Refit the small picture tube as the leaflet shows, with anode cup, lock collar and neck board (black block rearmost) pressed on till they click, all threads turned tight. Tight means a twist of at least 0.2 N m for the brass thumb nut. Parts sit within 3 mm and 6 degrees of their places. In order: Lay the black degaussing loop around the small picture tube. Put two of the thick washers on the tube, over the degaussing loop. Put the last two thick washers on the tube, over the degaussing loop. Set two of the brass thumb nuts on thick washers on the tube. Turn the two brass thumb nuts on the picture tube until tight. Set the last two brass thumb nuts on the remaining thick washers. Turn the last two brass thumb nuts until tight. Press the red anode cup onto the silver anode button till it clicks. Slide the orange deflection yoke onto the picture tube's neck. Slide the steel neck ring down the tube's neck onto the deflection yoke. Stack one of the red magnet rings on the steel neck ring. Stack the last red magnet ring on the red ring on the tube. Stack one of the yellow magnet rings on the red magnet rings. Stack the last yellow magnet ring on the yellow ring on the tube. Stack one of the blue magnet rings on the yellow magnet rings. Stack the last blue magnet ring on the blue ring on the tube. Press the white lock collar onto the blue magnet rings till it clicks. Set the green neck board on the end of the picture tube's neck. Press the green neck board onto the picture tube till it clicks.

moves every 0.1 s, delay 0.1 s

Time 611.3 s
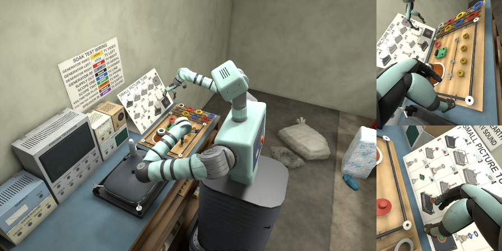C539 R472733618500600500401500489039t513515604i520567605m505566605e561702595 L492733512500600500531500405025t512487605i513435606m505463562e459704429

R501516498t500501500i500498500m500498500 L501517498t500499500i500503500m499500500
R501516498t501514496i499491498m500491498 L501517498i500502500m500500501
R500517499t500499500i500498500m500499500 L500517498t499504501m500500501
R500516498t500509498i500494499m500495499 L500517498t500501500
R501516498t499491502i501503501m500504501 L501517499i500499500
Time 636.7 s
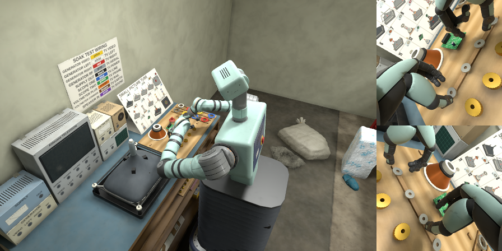C539 R496753566499600500401499512019t513517604i513562606m506536562e588725584 L481755539500600500568500427029t513481605i520440606m505440605e478722450

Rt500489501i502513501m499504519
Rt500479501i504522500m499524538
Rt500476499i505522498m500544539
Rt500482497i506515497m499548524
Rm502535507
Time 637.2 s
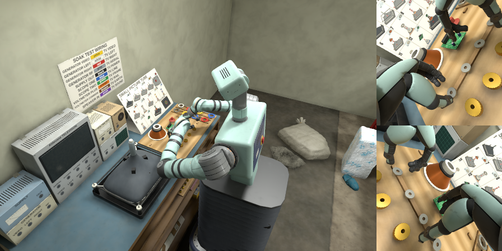C539 R496753566499600500401499512073t513494604i518587605m504573605e588725584 L481755539500600500568500427029t513481605i520440606m505440605e478722450

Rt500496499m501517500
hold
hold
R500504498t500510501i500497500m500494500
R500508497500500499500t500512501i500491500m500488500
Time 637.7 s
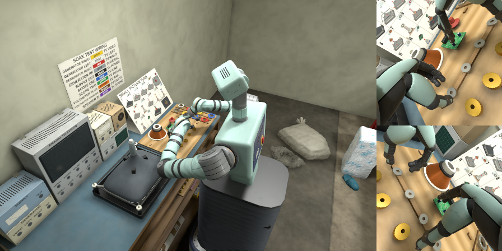C539 R495754566499600500401499512080t513491604i520585606m505588605e588725584 L481755539500600500568500427029t513481605i520440606m505440605e478722450

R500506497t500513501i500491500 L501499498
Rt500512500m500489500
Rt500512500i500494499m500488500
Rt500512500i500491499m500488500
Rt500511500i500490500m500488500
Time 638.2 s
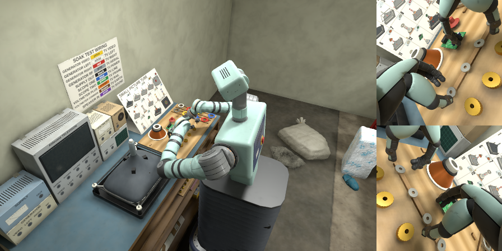C539 R495756566500600500401500512051t513509605i520573606m505571606e588726583 L481755539500600500568500427029t513481605i520440606m505440605e478722450

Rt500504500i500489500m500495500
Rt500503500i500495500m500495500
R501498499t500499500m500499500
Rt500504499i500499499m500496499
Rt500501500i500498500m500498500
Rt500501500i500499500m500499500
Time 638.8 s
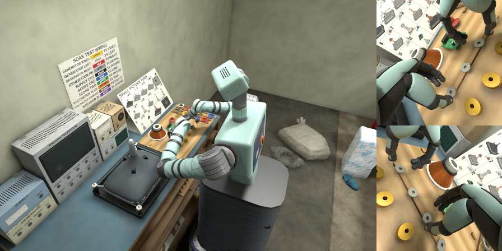C539 R495756566500600500401500512031t513517604i520561605m505561605e588726583 L481755539500600500568500427029t513481605i520440606m505440605e478722450

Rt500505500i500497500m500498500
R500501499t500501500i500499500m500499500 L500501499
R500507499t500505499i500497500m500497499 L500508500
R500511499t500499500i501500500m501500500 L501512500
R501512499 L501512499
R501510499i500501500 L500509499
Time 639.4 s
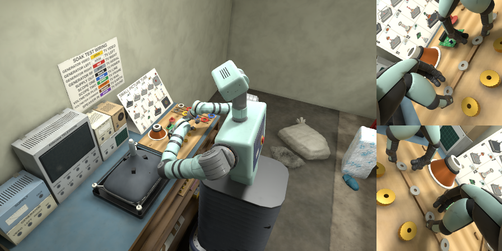C539 R495760566500600500401500512026t513520604i520559605m505559605e589728581 L481760540500600500568500427029t513481605i520440606m505440605e479724450

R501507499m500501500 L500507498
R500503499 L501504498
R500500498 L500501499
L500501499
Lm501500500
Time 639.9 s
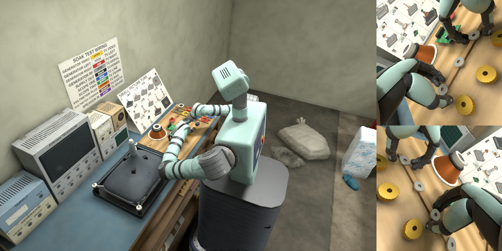C539 R495763566500600500401500512028t512519604i520560605m506560605e590729581 L481762540500600500568500427029t513481605i520440605m505440605e479724450

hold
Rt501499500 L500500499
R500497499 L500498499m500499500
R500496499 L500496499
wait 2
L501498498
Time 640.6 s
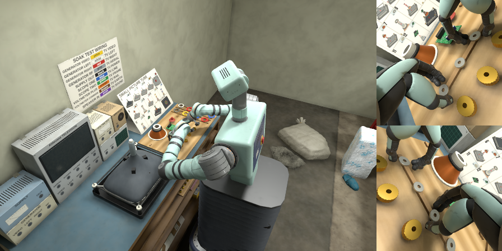C539 R495762566500600500401500512029t513518604i520560605m506560605e589729581 L481762540500600500568500427029t513481605i520440606m506439605e479724450

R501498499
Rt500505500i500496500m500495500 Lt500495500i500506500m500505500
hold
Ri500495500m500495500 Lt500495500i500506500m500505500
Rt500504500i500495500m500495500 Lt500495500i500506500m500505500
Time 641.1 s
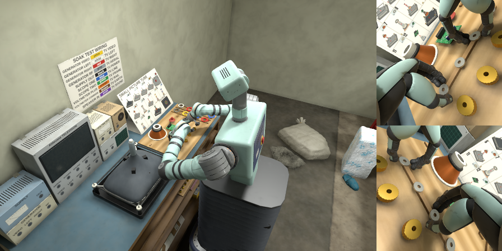C539 R495762566500600500401500512022t513522604i520557605m506556605e590729581 L481762540500600500568500427021t513478605i520445606m506443605e479724450

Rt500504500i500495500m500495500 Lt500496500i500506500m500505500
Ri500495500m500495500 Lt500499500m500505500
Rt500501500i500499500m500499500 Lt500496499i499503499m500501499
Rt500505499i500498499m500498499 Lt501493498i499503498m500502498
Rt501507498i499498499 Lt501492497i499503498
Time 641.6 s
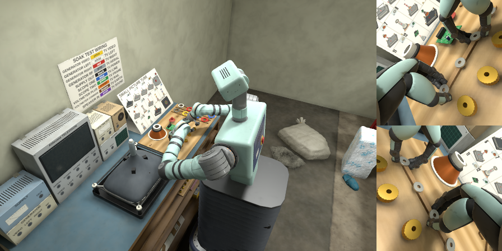C539 R495762566500600500401500512017t513523605i520553606m506552606e590729581 L481762540500600500568500427016t513476605i520448606m506446606e479724450

Rt501509498i499496499m500496499 Lt500494498
R500496499 L501492499
R500491499t500507498 L501479499
R501484499m499496498 L500465497e492489503
R501478499 L500454493500502500500e488486502
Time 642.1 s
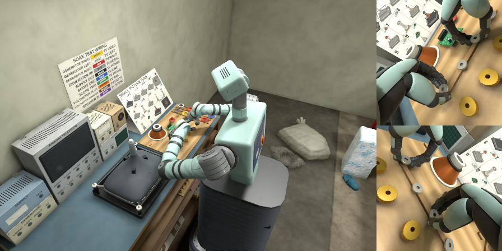C539 R495760566500600500401500512015t513525604i520553606m506552606e589727582 L481756539500600500568500427015t513475604i520448605m506446605e478722450

R500474498 L500452484500506500500t500494499e486487495
R498471497e490491508 L499456473500511500500e482489482
R496470496 L499466463500515500500
R493471494500499500500 L499479457500517500500
R490472492 L498488454499518500500
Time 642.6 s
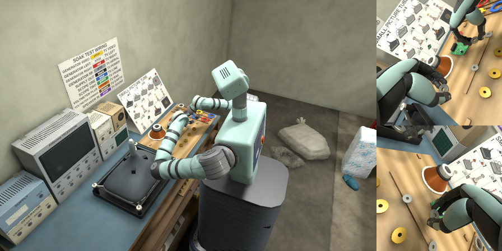C539 R494746565500600500401500512015t513524604i520552605m505552605e583721587 L481735526500600501553501415015t513475604i520448605m506446605e469718438

R486475490500499500500 L498493454499518500500
R482479488 L498496453499518500500
R480483486500498500500 L497497451499519499500e497501448
R478487484 L496496448499518499500e501500444
R477491484500498500500 L493496447499516499500e505496442
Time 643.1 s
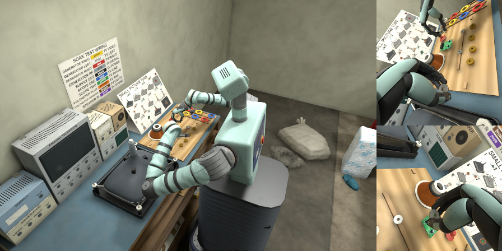C539 R485735559500600500400500510015t513524604i520552605m505552605e567718589 L479732501500600501522501402015t513475604i520448605m506446605e466718410

R476493483500498500500 L490497446499513500500e510493440
R476495483500498500500 L487498446500510500500e514491441
R476496484 L485498447500507499500e518489443
R476497484500498501500 L482499449e522486447
R476496484500498501500 L479499450e525484451
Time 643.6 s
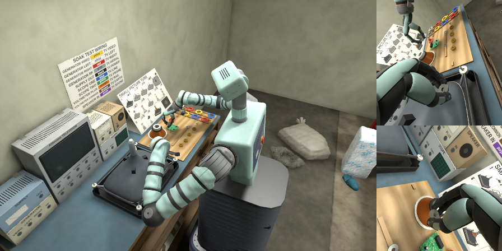C539 R471732551501600500400501507015t513524604i520552605m505552605e551718584 L472731472500600501503501400015t513475604i520448605m506446605e474713378

R477496484500498501500 L478499450499498500500e528485456
R477497484 L476499451499497500500e529486461
R476496485500498501500 L475499452499496500500e528486468
R476497485 L473499454499495500500e525489475
R477497485500499501500 L468499457499494500500e518491482
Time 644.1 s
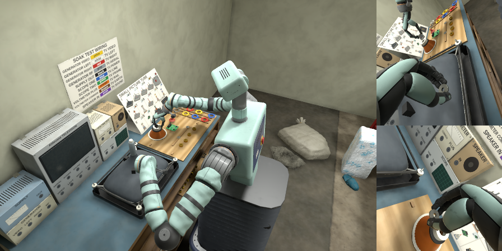C539 R457731542500600500400500503015t513524604i520552605m505552605e537716576 L459731446500600501507501400015t513475604i520448605m506446605e490706358

R477497485500498501500 L463499463499493501500e509494491
R476496485500498500500 L456498471499492501500e497495500
R476496485500498500500 L451497482499490500500e486497508
R477497484500498501500 L449498493499489500500e477500517
R477496485 L448497504499489501500e471502524
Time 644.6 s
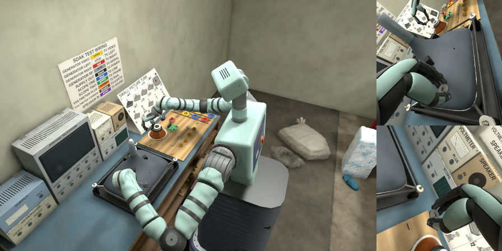C539 R444731534501600500400501500015t513524604i520552605m505552605e527714569 L438730431501600501520500402015t513475604i520448605m506446605e490704357

R477496485500498501500 L449496513499489502500e469503529
R477497485 L450496518500489502500e468503534
R477496486500498501500 L451496521500489502500e468502538
R480498487 L451496522500488501500e469500541
R484503489499499501500 L451496522500489501500e471498544
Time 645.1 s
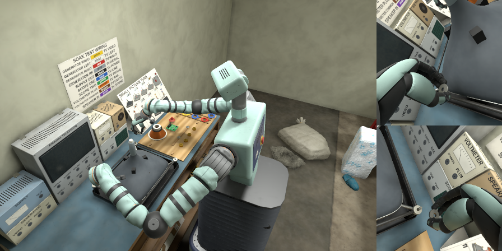C539 R429730525501600500400501496015t513524604i520552605m505552605e515707556 L407730438501600500541500409015t513475604i520448605m506446605e470704378

R490506493 L455498521499490502500
R496507497 L462504518499491502500
R500505499 L474508513499493502500
R502504500 L489509506
R502502500 L498507501500499502500
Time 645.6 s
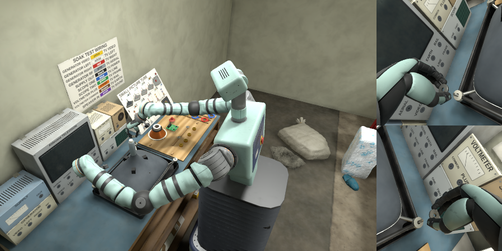C539 R425733522501600500400501495015t513524604i520552605m505552605e514707553 L388732447502600500553499415015t513475604i520448605m506446605e461703394

R502500500 L501503500
hold
hold
hold
hold
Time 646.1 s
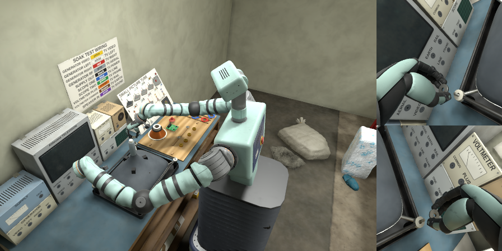C539 R425734522500600500400500495015t513524604i520552605m505552605e514708553 L387734447500600500554500416015t513475604i520448605m506446605e462704394

Rt499507499i499495499m501497499 L502498501
R503499501 L502497502
hold
hold
L502498500
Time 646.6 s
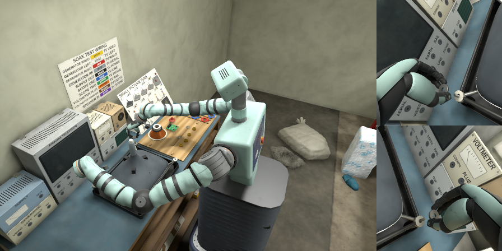C539 R425735522500600500400500495015t511524605i520552606m506552605e514708554 L387734448500600500554500416015t513475604i520448605m506446605e462704395

hold
R502501500 L503501500
R503508499 L504508499
R504513499t502508498i500497499 L505513498500500501500
R503513499 L506514498
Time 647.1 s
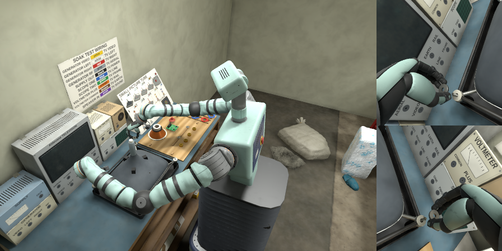C539 R426737522500600500400500495015t511524605i520552606m506552605e515710553 L388737447500600500554500416015t513475604i520448605m506446605e463706393

R502510499 L504512499
R500507501 L501508500
R499504502 L499504502
R499502502 L498502502
R499501502 L499500501
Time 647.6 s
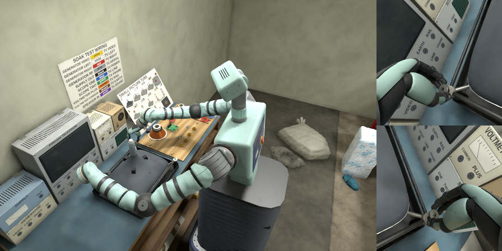C539 R425742522500600500400500495015t512524605i520552606m506552605e516711553 L388742447499600500554500416015t513475604i520448605m506446605e464708394

R500500501 L500500500
R501499499 L501499499
R502499499
L503498500
R503498501 L503498501
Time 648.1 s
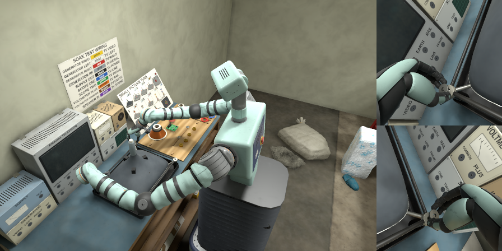C539 R425743522500600500400500495015t512524605i520552606m506552605e516711552 L387743447499600500554500416015t513475604i520448605m506446605e464708394

Rt502508498i499496498m499497499 L502498501
R501498502 L501498501
hold
R501499500t502506498i499496499
Rt501505499i499497500m500498500 L502499500
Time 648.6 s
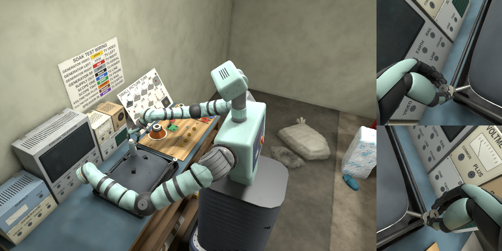C539 R425743522500600500400500495015t513524605i520552605m505552605e516711552 L387743447499600500554500416015t513475604i520448605m506445605e463708395

hold
Rm500498499
Rt500506499
hold
R502500500 L501499500
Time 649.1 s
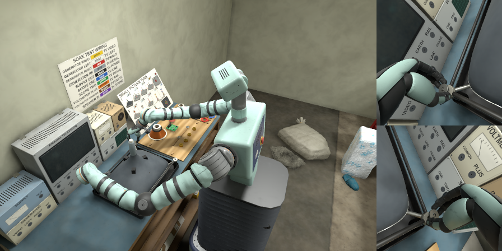C539 R425744522500600500400500495015t514524605i520552606m505552605e516711552 L387743447499600500554500416015t513475604i520448605m506445605e464708395

R502502500 L501501500
R501504500 L502503501
R501504500 L502504501
R502503500 L501503500
Rt499506499
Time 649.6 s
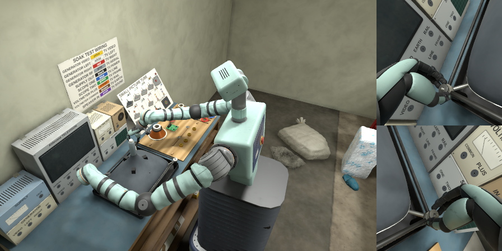C539 R425746522500600500400500495015t514524605i520552606m505552605e516712552 L387746447499600500554500416015t513475604i520448605m506445605e464709395

hold
hold
Rt500504499i500497499m500499500 Lt501495499i500502500m499503499
R501499501t500502500i500499500 L502499501t500498500i500501500m500501500
Rt500499500i500501500m500501500 Lt500501500i500499500m500499500
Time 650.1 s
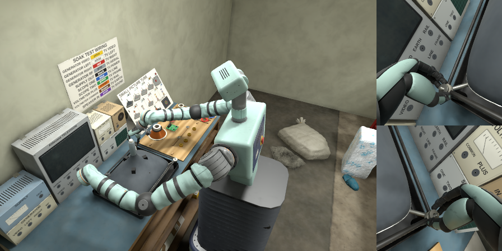C539 R425746522500600500400500495016t513524605i520552606m505552606e516712552 L387746447499600500554500416016t513475604i520448605m505445605e464709395

Rt500499500 Lt500501500
Rt500498500i500502500m500502500 Lt500502500i500498500m500498500
Rt500497500i500503500m500503500 Lt500502500i500497500m500497500
Rt500494500i500506500m500506500 Lt500505500i500493500m500495500
Rt500493499i500506499m500506499 Li500493500
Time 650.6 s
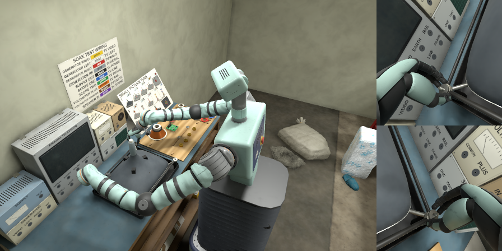C539 R425746522500600500400500495021t513521605i520555606m505555606e516712552 L387746447499600500554500416021t512477605i520445605m506443605e464709395

Rt500496499 Li500495500m500498500
Rt500500499m500502500 Li500499500
Rt500502500 L502496500
R502493500 L502485500
R502487500 L503473500
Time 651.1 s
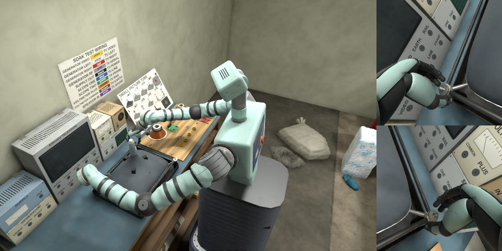C539 R425746522500600500400500495030t513518604i520560605m505560605e516712552 L387745447499600500554500416029t512481605i520440605m506440605e464708395

R502480500 L513467495500502500500
R503475501 L526468489500505500500
R508474505 L539478484500508500500
R514477509 L548491481500510499500
R519487514500501500500 L551497479500511499500
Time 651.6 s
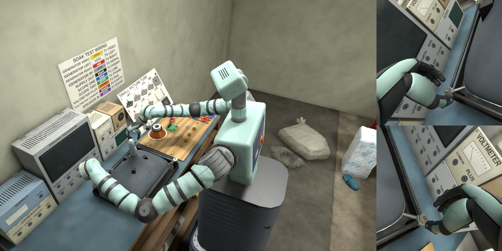C539 R427735523500600500400500495029t513518604i520560605m505560605e516709556 L400732442498600500547501412029t512481605i520440605m506440605e470706379

R523497518500502500500 L551497479501511499500
R525501519500502500500 L551498480500511498500e528499467
R526502519500502500500 L552498482500511498500e529498470
R526502518 L554498487500511498500e528495473
R525502518500501499500 L555498494500511498500e526495478
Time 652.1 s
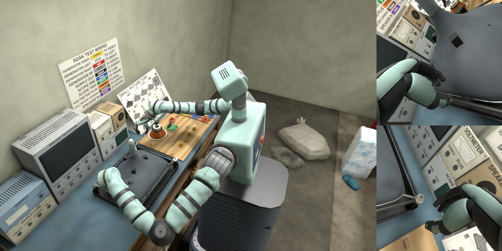C539 R438734532499600500400499498029t513518604i520560605m505560605e524714564 L424731432498600500530501405029t512481605i520440605m506440605e483705363

R525503519500502499500 L554498506500511498500e519498485
R526503519 L551498517500510498500e510499493
R525503519500502499500 L545499528500509499500e499501501
R525502519 L540499536500508499500e488503510
R525503518500501500500 L534499542500506499500e479507518
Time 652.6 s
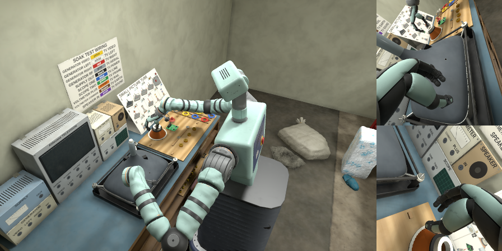C539 R453736543500600500400500502029t513518604i520560605m505560605e539719576 L454731439499600500511500401029t512481605i520440605m506440605e491704357

R525502518500501500500 L530498546500505499500e472510527
R525502518500502499500 L528498548501504499500e470513534
R525502518500502499500 L526498549501504499500e469515540
R525502518 L525499550e470516546
R525502518500501500500 L524499550501501500500e473516550
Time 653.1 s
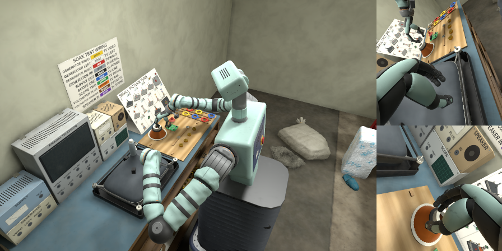C539 R465738552500600500400500504029t513518604i520560605m505560605e550720582 L467731462500600499503499400029t512481605i520440605m506440605e478709370

R525502518500502500500 L522500551501499500500e477516554
R525502518 L520502551501496500500e482515557
R526502518500502500500 L518503552501493500500e487513559
R526502518 L516503552501491500500e492511559
R525502517500502499500 L513505553501488501500e497510560
